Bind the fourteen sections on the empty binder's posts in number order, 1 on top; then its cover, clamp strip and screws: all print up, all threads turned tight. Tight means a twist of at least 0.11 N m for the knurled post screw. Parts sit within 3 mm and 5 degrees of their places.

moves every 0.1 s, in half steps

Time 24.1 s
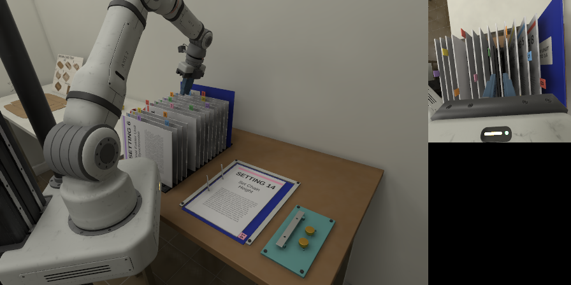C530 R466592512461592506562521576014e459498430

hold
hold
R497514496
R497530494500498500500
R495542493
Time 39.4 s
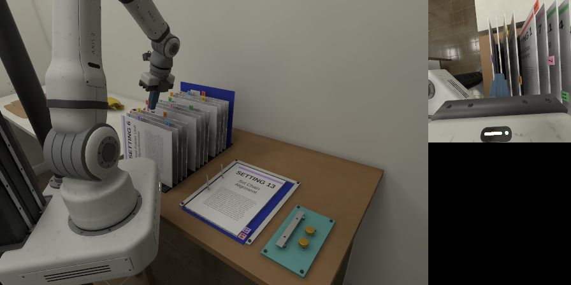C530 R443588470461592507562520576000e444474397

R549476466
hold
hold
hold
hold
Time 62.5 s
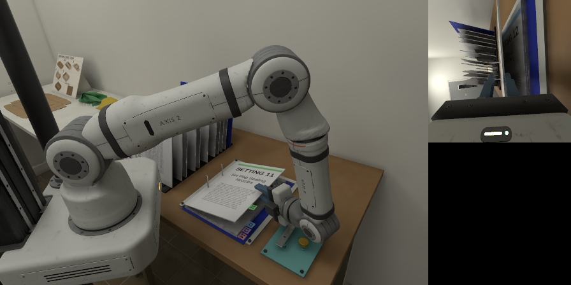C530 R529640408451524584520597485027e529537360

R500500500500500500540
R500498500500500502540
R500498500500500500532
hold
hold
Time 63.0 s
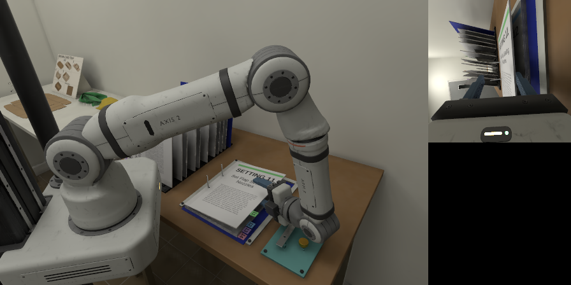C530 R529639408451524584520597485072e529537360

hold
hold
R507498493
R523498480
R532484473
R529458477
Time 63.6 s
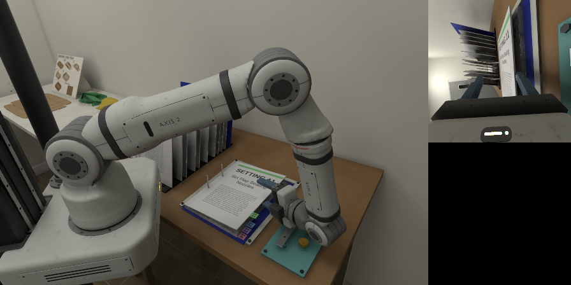C530 R533639405451524584520597485073e529538358

R509436503501492494460
R483430537502482486460
R464436566503474479460
R456444580502472475460
R454452582504470473460
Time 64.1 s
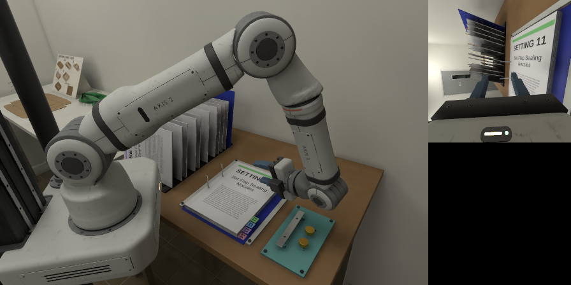C530 R529623415442530576534593490045e523522368

R454456580504468473500
R456456580504468473500
R458456579504470473500
R458456579504470473500
R458456581502470473500
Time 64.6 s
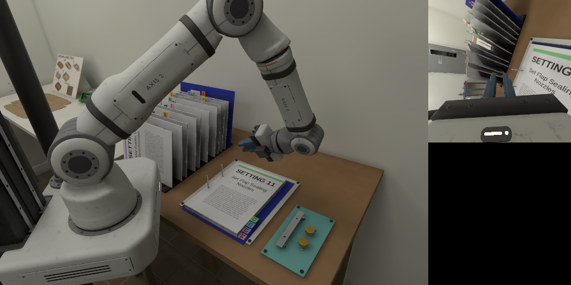C530 R518612435432543560556583505014e511508386

R458456581502468473500
R458456581504468473500
R460458579504470473500
R460456579504470473500
R460456581504470473500
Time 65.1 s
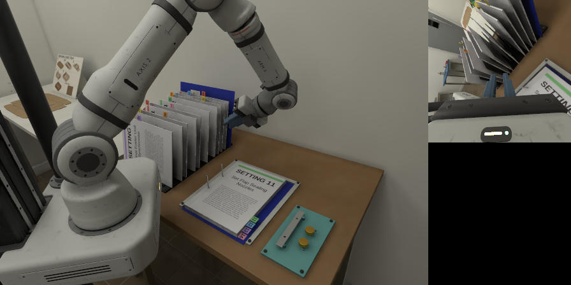C530 R508601456430558542570567524014e495498400

R460456581504468473500
R460458583504470473500
R460462583502470473500
R457468588502470473500
R454476594504468473500
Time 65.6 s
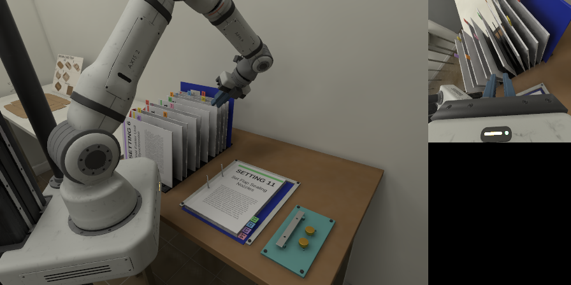C530 R497591477437573525575549545014e481493410

R451486599504470473500
R449494599504472475500
R447502599502474475500
R445508602503474477500
R445512600503474477500
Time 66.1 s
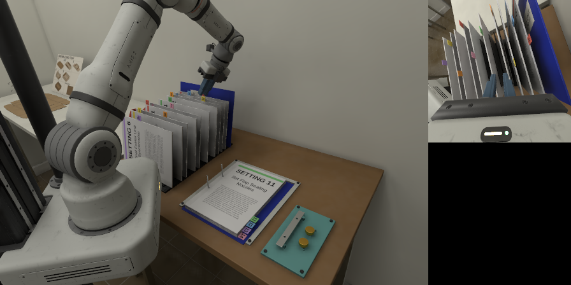C530 R484590502450585512570532564014e471498424

R448512597505476479500
R456508584503478481500
R465506564502484486500
R478504540503490491500
R491502518
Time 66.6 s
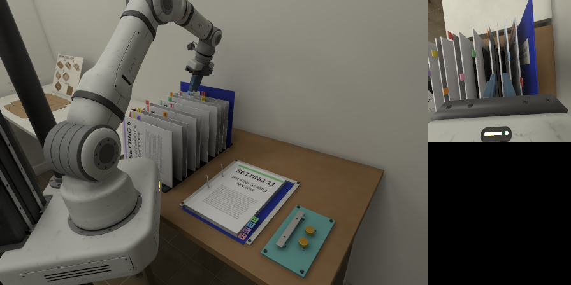C530 R474592521461592506562521576014e464507436

hold
R500500500500500500500
hold
R500502500
R499514496
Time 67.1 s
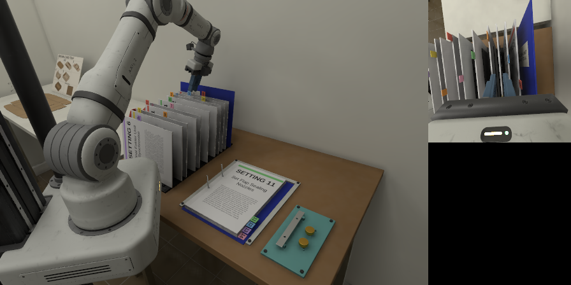C530 R474592522461592507562521576014e464507437

R497530494
R495542493
R495544493
R495540493
R495532495
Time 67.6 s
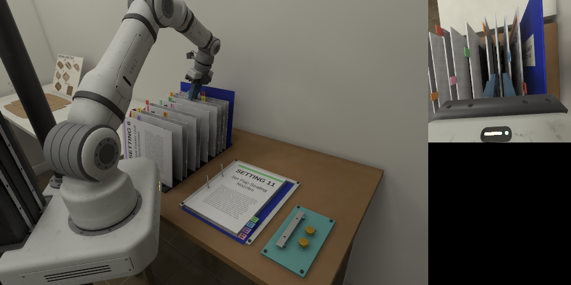C530 R473602520461592507562521576014e464509438

R497520496
hold
hold
R500498500500500500486
hold
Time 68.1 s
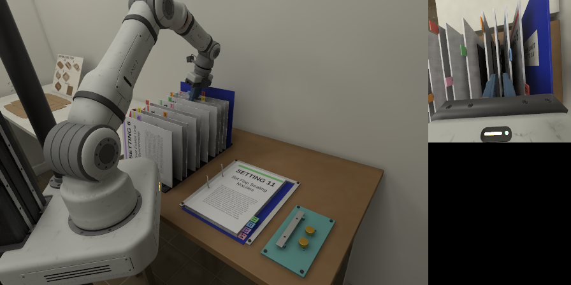C530 R473604520461592507562521576012e464509438

hold
hold
hold
hold
R504476499
R512450498
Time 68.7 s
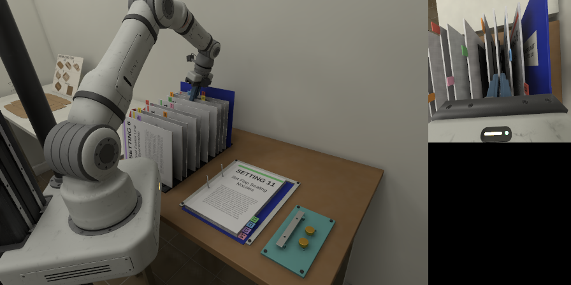C530 R473602520461592507562521576003e464509438

R529422491
R546412481
R565422464
R581442447
R589466434
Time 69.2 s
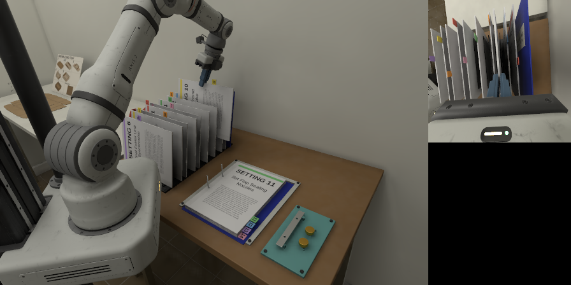C530 R488584511461592507562521576003e468502430

R592478429
R594484427
R594486427
R594488429
R594486429
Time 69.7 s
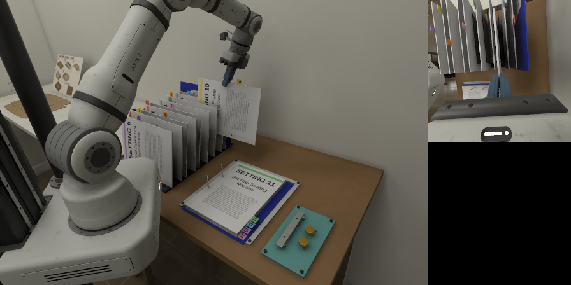C530 R511581493461592507562521576003e478499421

R594486429
R592486427
R592486427
R590488427500502500500
R577496425499508506500
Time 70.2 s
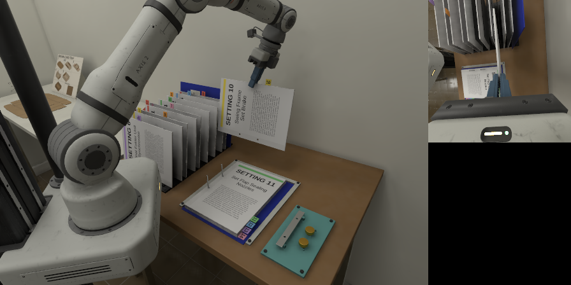C530 R534578475461592507562521575003e488500412

R557506424498516514500
R528516431497524523500
R503522441496528525500
R490524447496530527500
R488524449496530527500
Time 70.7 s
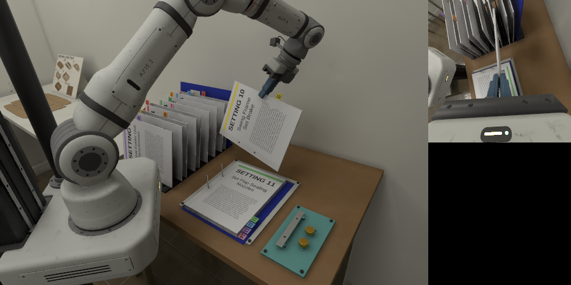C530 R538583459446582516572536560003e496501404

R490526447496532527500
R490526449496530527500
R490526449496530527500
R492526449496530527500
R494528448496530527500
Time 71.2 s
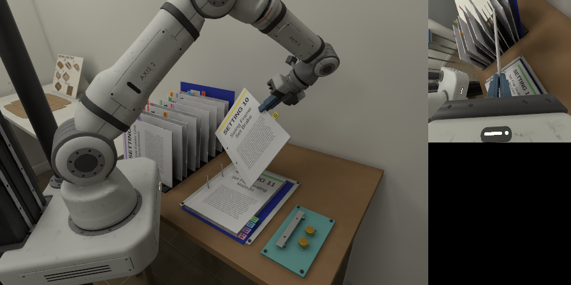C530 R536590446434569530575554539003e502502396

R492528449496530527500
R492528451496530527500
R494528450496530529500
R494528450496530529500
R494530448496530527500
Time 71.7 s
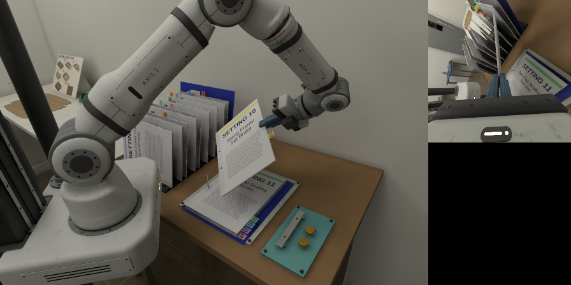C530 R535598434430553547567572518003e508505387

R494530450496530527500
R496530450496530527500
R496530450498530529500
R496532450498530529500
R496532450498530529500
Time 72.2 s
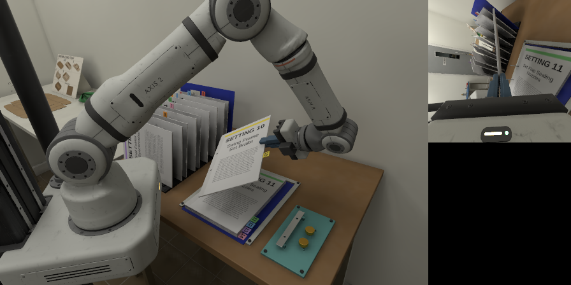C530 R534606421434538565551586501003e515510376

R498534450496530527500
R497534452496530527500
R495536456496530527500
R493544469498528527500
R491550483498526525500
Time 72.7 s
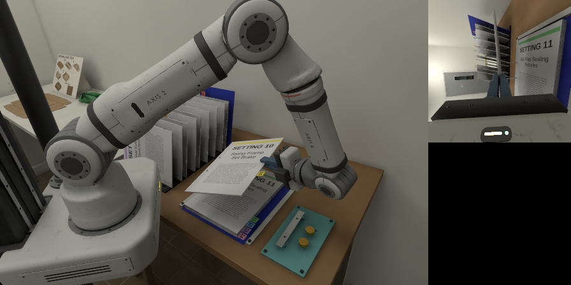C530 R533616411446527580528595488003e520517365

R491548495499520520500
R492538503498514514500
R494522503499508508500
hold
hold
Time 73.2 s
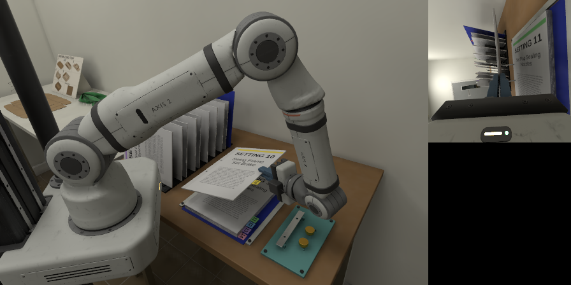C530 R532623411451523584519597484003e524524362

hold
R500500500502500502500
hold
hold
R500508500
R500518502
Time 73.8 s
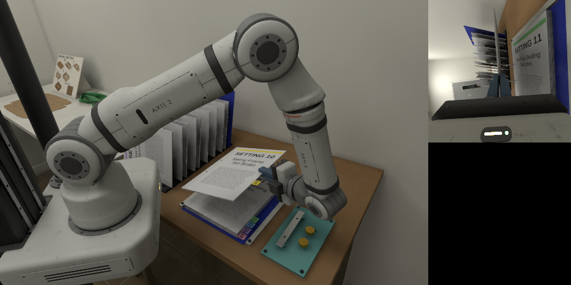C530 R532623411451523584519597485003e524525362

R500524502
R500526500
R500538500502500500500
R500550500
R500554500
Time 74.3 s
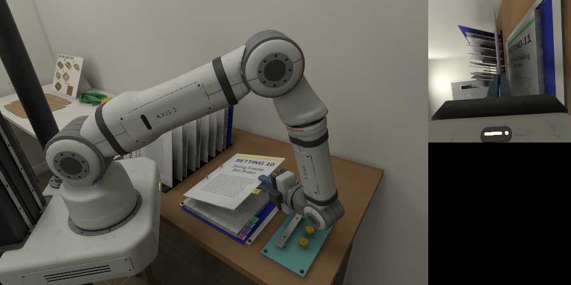C530 R532632411451522584519597486003e528532362

R500546500
R500528500
R500510500
hold
hold
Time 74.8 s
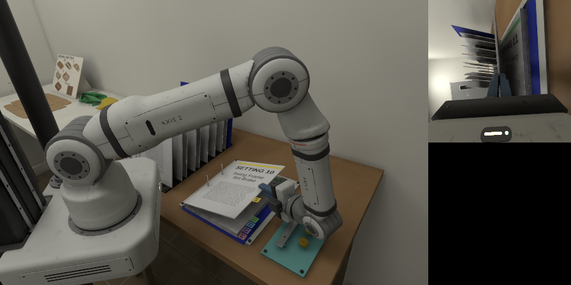C530 R532639411451522584519597486003e530538362

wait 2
R500500500500500500540
R500500500500500500540
R500498500500500500540
R500498498500500502540
R498498498500500500540
